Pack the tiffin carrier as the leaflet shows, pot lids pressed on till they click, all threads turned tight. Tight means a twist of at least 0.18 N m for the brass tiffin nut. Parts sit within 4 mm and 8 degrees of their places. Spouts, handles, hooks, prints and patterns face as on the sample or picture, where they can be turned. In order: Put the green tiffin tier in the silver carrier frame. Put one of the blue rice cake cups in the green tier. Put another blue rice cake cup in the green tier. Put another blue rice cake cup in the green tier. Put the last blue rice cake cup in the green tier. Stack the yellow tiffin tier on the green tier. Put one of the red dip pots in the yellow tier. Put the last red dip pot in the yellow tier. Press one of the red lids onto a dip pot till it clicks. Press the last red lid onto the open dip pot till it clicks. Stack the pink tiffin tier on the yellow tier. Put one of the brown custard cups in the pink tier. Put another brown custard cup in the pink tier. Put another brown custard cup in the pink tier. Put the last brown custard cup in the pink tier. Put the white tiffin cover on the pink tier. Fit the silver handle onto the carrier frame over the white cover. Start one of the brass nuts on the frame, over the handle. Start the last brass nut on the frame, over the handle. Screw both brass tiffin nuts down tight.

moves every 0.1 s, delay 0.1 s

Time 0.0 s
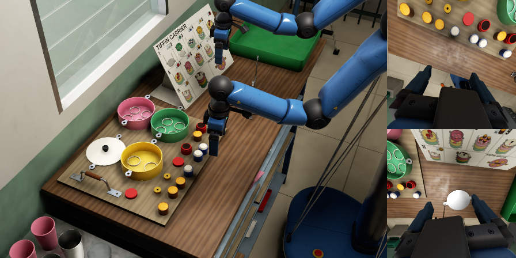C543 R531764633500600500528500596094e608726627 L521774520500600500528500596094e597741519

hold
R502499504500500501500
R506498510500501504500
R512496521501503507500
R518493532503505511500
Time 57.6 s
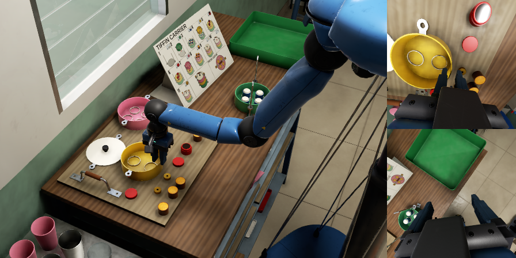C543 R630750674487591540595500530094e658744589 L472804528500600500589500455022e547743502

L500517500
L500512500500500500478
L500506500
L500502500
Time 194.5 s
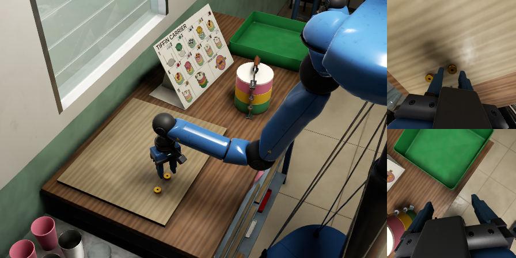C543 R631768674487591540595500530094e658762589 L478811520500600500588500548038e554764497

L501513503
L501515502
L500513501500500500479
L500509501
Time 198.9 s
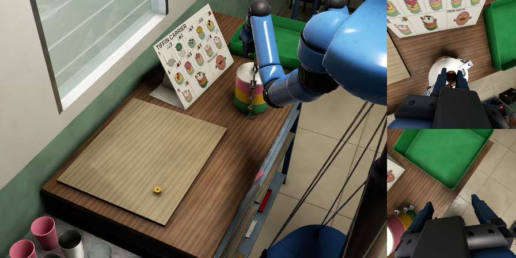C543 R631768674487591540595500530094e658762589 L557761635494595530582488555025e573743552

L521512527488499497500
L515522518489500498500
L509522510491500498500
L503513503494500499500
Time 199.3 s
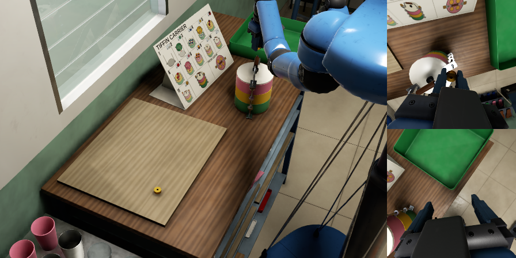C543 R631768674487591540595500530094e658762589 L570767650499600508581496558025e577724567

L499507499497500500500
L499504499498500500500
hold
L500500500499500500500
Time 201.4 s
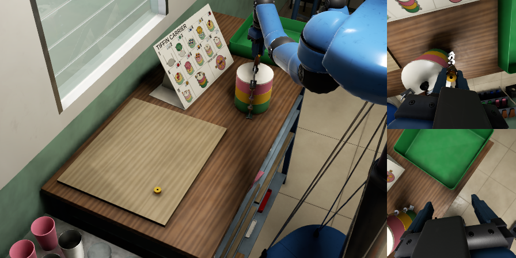C543 R631768674487591540595500530094e658762589 L570775651500600500581500558025e577717571

L500505500
L500504500
L500504500
hold
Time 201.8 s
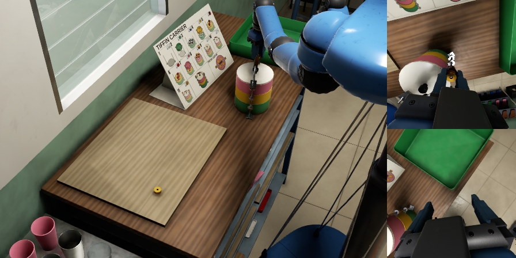C543 R631768674487591540595500530094e658762589 L570778651500600500581500558025e577717571

hold
L500502500
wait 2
L500500500
hold
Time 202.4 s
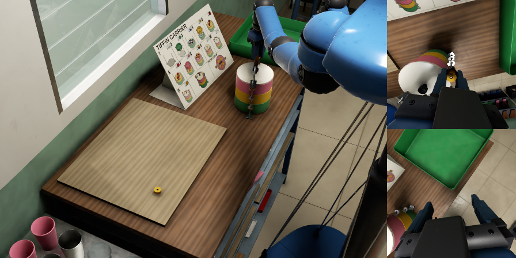C543 R631768674487591540595500530094e658762589 L570778651500600500581500558025e577717571

hold
hold
hold
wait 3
L501501500500523500505
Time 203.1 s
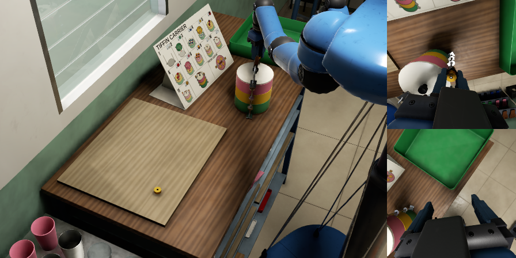C543 R631768674487591540595500530094e658762589 L570778651500600500581500558025e577717571

L501502500500546500500
L501502500500554500500
L500502500499555500500
L500502500499555500500
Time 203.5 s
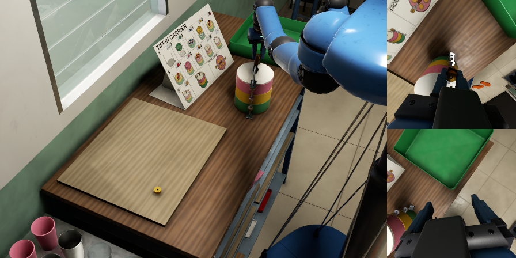C543 R631768674487591540595500530094e658762589 L570778651500600500600500507025e577717571

L500502500500553500500
L500502500500548500500
L499502500500541500510
L499502500500526500507
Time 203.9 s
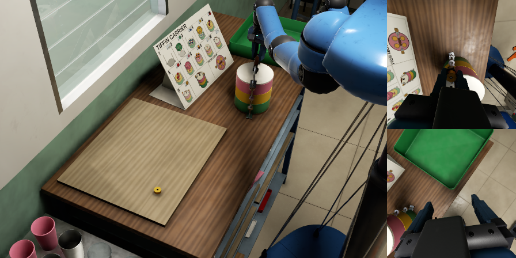C543 R631768674487591540595500530094e658762589 L571778651500600500569500428032e577716571

L500500501500511500500
L501499500500504500500
hold
hold
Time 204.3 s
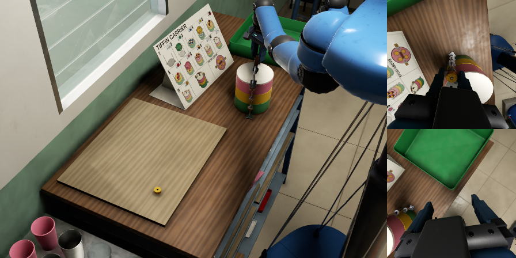C543 R631768674487591540595500530094e658762589 L570779651500600500555500417033e577716571

hold
hold
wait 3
L499500499
hold
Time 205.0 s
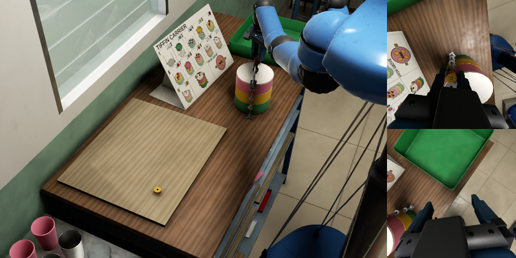C543 R631768674487591540595500530094e658762589 L570779651500600500555500417032e577716571

hold
hold
L500492500
L500481500
L500469500
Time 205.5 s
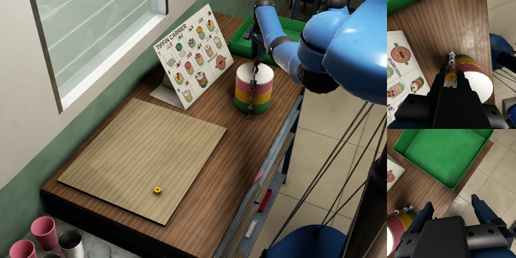C543 R631768674487591540595500530094e658762589 L570777651500600500555500417032e577717571

L500461499
L500466499
L500477500
L500489500
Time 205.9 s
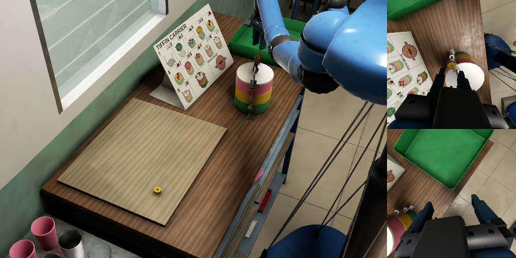C543 R631768674487591540595500530094e658762589 L570764651500600500555500417032e577716572

hold
L500500500
hold
hold
B497495505
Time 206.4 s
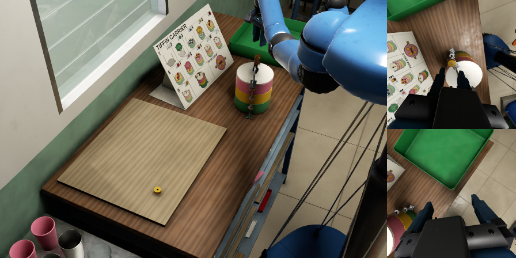C543 R631768674487591540595500530094e658762589 L570760651500600500555500417032e577714572

B491486512
B485477520
B482470525
B480467528
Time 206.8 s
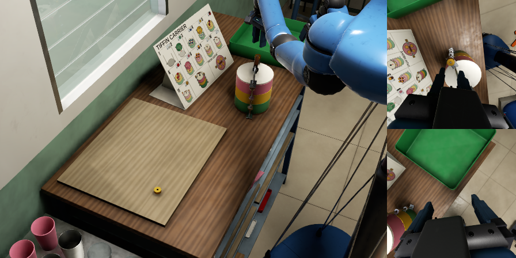C543 R630768674486591540594499534094e661762591 L570760649501600500558499419032e581714571

B480468528
B483472525
B488479519
B493488512
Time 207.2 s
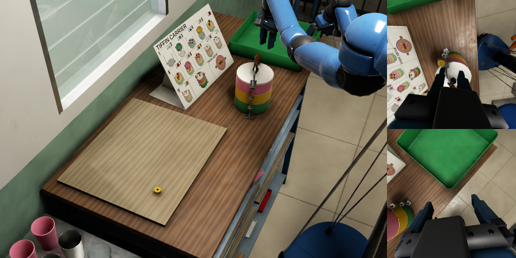C543 R635768675482591538591500541094e670762594 L577760645500600500565500424032e592714568

hold
hold
hold
hold
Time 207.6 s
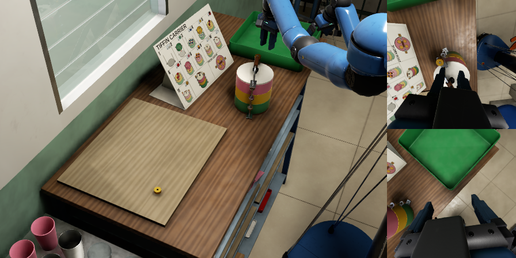C543 R634768676482591538590500543094e672762595 L577760644500600500566500425032e594714567

hold
hold
hold
hold
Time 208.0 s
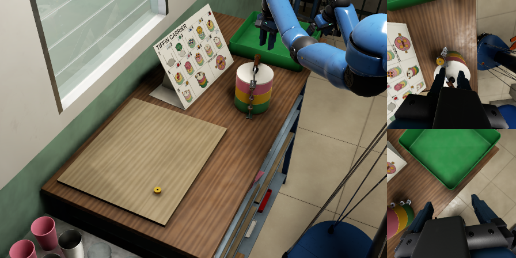C543 R633768676482591538590500543094e672762595 L577760644500600500566500425032e594714567

hold
L498497499503500501500
L497493498506500502500
L493491493511500503500
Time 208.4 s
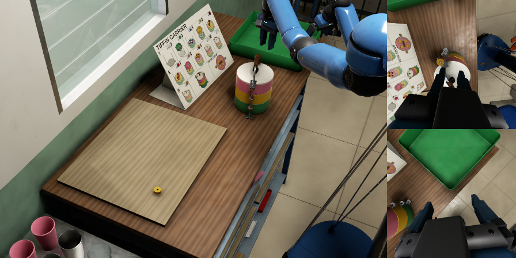C543 R633768676482591538590500543094e672762595 L577759644499600502566502425032e594716566

L487491487514498504500
L478493475514493503500
L472494466513489502506
L469497463513487502500
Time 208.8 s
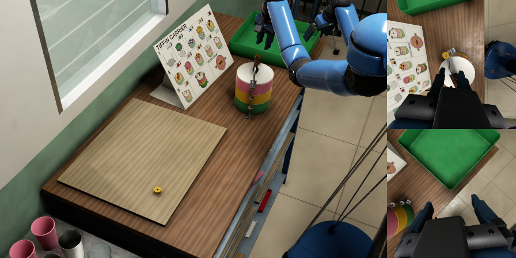C543 R634768676482591538590500543094e672762595 L571755638494598520569519430032e593733556

L468500462512486503500
L468504461510486502500
L468507461507486501500
L468509459504486500500
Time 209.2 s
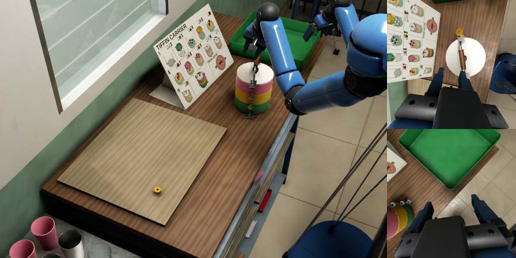C543 R633768676482591538590500543094e672762595 L556755621485592536581532451038e590748540

L468512458502486499500
L468514458501486498500
L468515458500485498500
L468516457500485499500
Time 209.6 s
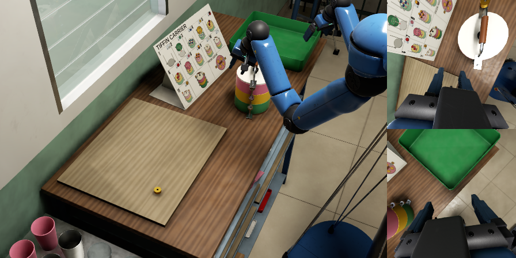C543 R633768676482591538590500543094e672762595 L542760603479590537590533471038e587756527

L469517458500486499500
L469518459501486499500
L469518459501486499500
L470519458499486498500
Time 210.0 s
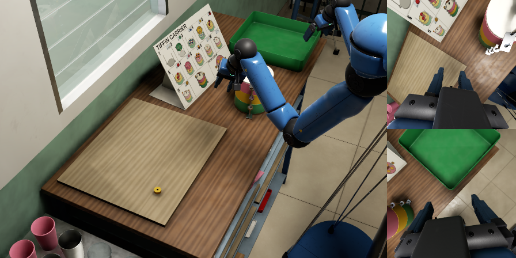C543 R633768676482591538590500543094e672762595 L527768584473591532595531492038e586760516

L470519458497486497500
L471520457495486494500
L472520457494486491500
L473520459493486490500
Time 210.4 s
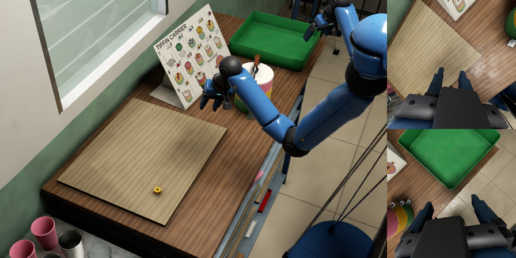C543 R633768676482591538590500543094e672762595 L513776565472593523596525512038e583762509

L473519460493487489500
L474518460494487489500
L475518460494487489500
L475518460494487489500
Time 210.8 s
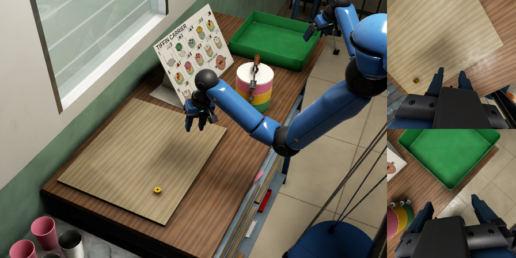C543 R633768676482591538590500543094e672762595 L501785547485599509595511530038e574758507

L474518459495486490500
L473519459497486493500
L471519460499486497500
L470520460500486500500
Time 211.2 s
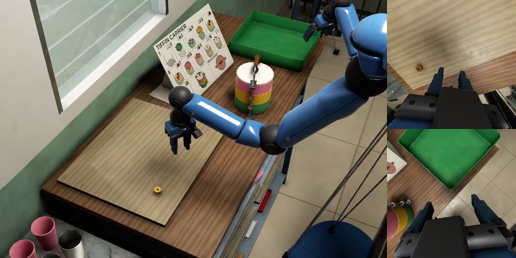C543 R633768676482591538590500543094e672762595 L489794529500600500587500549038e563753503

L471521460500486501500
L472522463500488501500
L475523467500491501500
L483519477
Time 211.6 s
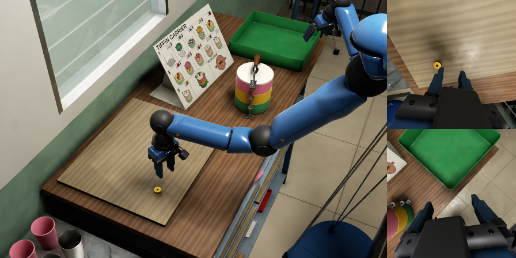C543 R633768676482591538590500543094e672762595 L476804512501600500575499566038e554747497

L490514488
L495508496
L499503499
hold
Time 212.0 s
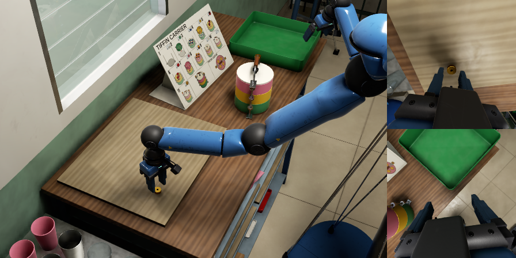C543 R633768676482591538590500543094e672762595 L470810505500600500573500569038e549744494

hold
hold
hold
L500500501
hold
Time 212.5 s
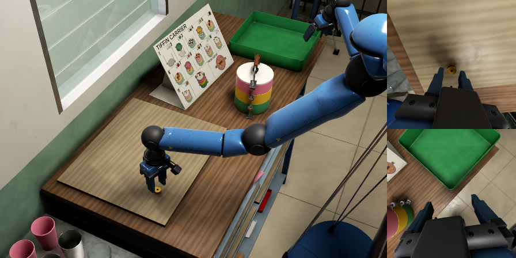C543 R633768676482591538590500543094e672762595 L470810505500600500573500569038e549744494

L500500501500499500500
hold
hold
hold
L500506500
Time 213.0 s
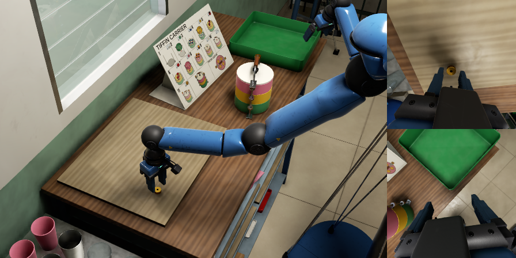C543 R633768676482591538590500543094e672762595 L470811505500600500572500569038e549744494

L501513500500501500500
L501515500
L500513500500500500479
L500508500
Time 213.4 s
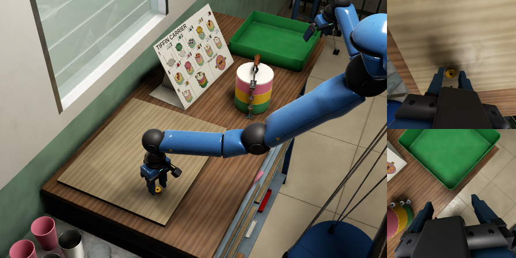C543 R633768676482591538590500543094e672762595 L471815505500600500573500569038e549743494

L500504500
hold
hold
hold
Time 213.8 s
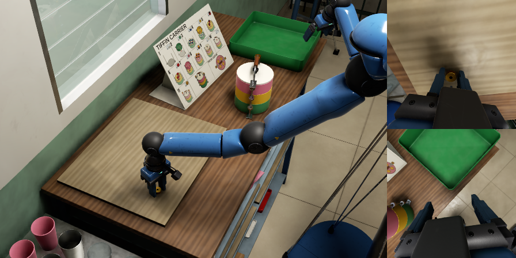C543 R633768676482591538590500543094e672762595 L470818505500600500573500569026e548742494

hold
hold
R500498500 L500497499500500500490
R500491500e500491500 L500491499e499491500
R500483500e500482500 L501483500e499481501
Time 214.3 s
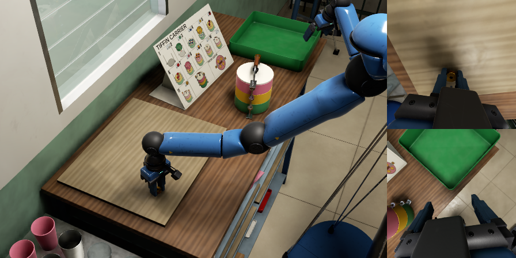C543 R633767676482591538590500543094e672762595 L470817505500600500573500569025e548743494

R501477500e500478500 L501476500e500477501
R501474499e499478502 L501474500e501479500
R500474500e499478502 L500474500e500480500
R500478500e499479501 L500478500e500479500
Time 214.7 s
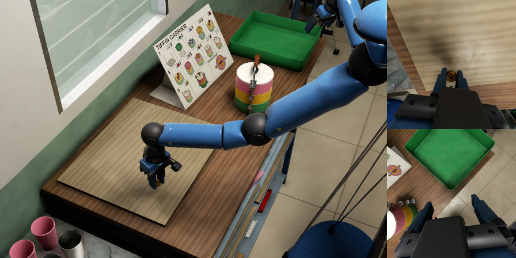C543 R633758676482591538590500543094e672753596 L470807505500600500573500569025e548734494

R500482500e501480499 L500482500e499478500
R500489500e502483496 L500488500e498479501
R500496500 Le498489501
hold
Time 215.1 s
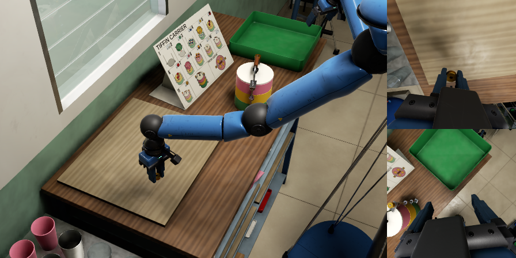C543 R633750676482591538590500543094e672744595 L470799505500600500573500569025e548725494

hold
hold
hold
R496501498500498500500 L506497506
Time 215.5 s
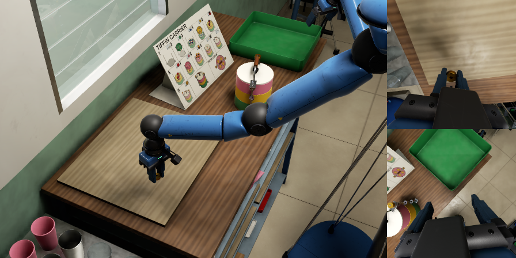C543 R633750676482591538590500543094e672744595 L470799505500600500573500569025e548724494

R491502496500495500500 L512495514
R489503495499490499500 L521492525500501500500
R488503495498486499500 L529488534
R488503495498484499500 L534487538499501499500
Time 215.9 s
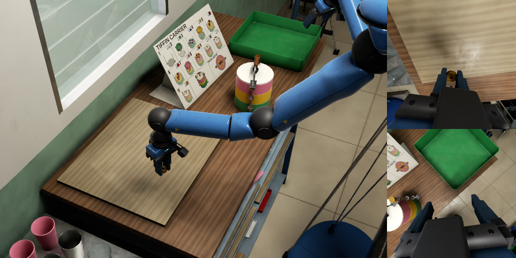C543 R629751674479591535585499553094e671744595 L477797513500600500573500568025e554729496

R488503495498482499500 L535487540500502499500
R488503495498481499500 L535487540
R488502494499482498460 L534487540500501500500
R488502493500482498460 L534487540500502500500
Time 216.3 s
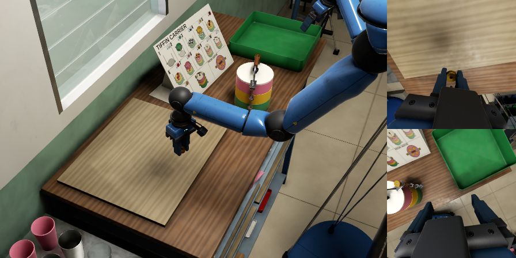C543 R624752672472593525567500574094e670743597 L493791531500600500575500567025e567737502

R487503494500481499460 L534488540500502499500
R487503495501481499500 L534487540500502499500
R488503495502482499460 L534487540
R489503495502482499466 L534487541501501500500
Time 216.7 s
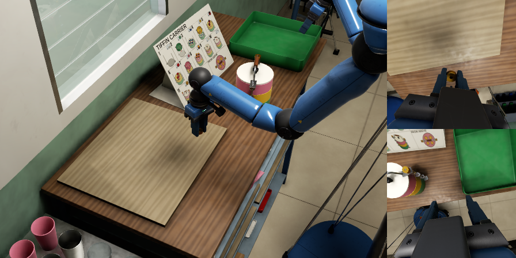C543 R618754669468593518543498590061e669741599 L509785549500600499577501564025e575741507

R488502495502482499500 L534487540501502500500
R488502495503482498500 L534487540500502499500
R489503494503482498500 L534487540500502500500
R489503494503482498500 L533487541502502501500
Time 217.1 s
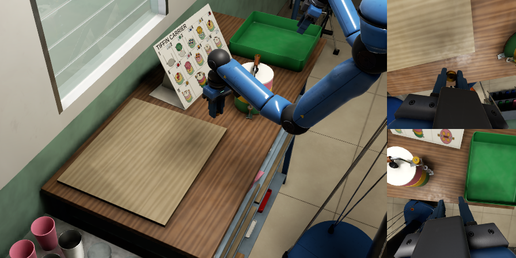C543 R613755667466593512519494598034e667740600 L523780564500600500578500563025e581741513

R489503495504482498500 L533487541504501502500
R489503495504482498500 L533487541505501503500
R489502495504483498500 L534487541504502502500
R489502495504483498500 L534487541503502501500
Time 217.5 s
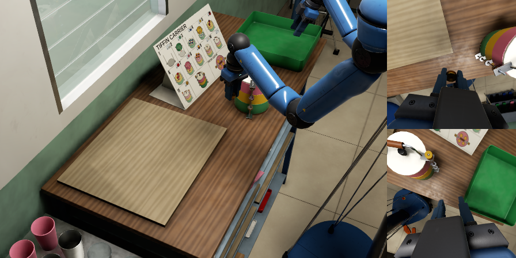C543 R607756665467594507487488598034e664740601 L540774584496600505579500561025e586741519

R489503496504482498500 L534489540
R488503496504482497500 L534492539499501498500
R489503495505482497500 L531495536497502496500
R489503495504483497500 L521500523496501497500
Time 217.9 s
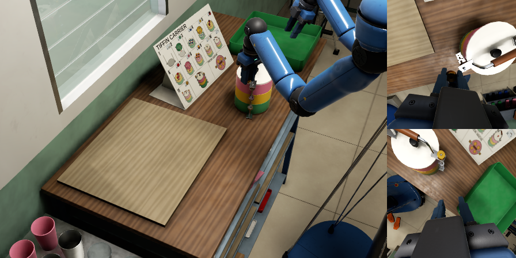C543 R602758663469595505460483590034e661738601 L555769602497600505581500559025e590737529

R489503495504483497500 L510503510497500498500
R489502495504482496500 L504503503
R489503495504482496500 L502503501499500499500
R489503495503483496500
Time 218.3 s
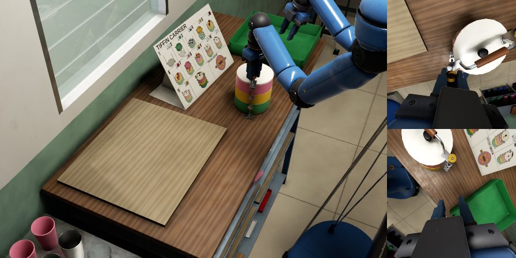C543 R597759661473596502436481575034e658737602 L560771607500600501581500559025e591733535

R490503495503483496500 L501500501
R490503495503482496500 L501500501
R490503496502482495500
R490503496502482495500 L500500500
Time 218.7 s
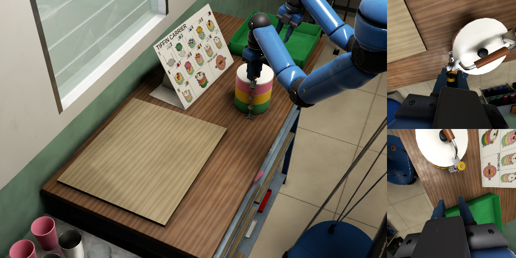C543 R593761659480598500417483554034e654734603 L561771607500600500581500559025e591733536

R490503495502482496500
R489503495502483496500
R489503495502483495500
R490503495501482496500
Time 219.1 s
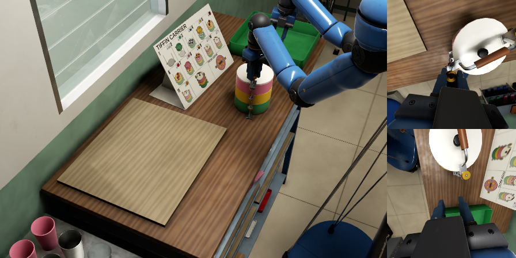C543 R588762657487599498405488529034e649731604 L560771607500600500581500558025e591733536

R490503496501482496500
R490504496501482496500
R489503496501482497500
R490503496501482497500
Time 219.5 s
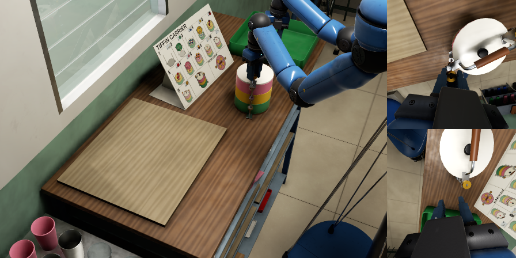C543 R583764655494600497400494500034e643728604 L560771607500600500581500558025e591733536

R489503495501482498500
R489505495501482498500
R490505496501482498500
R489504496501482499500
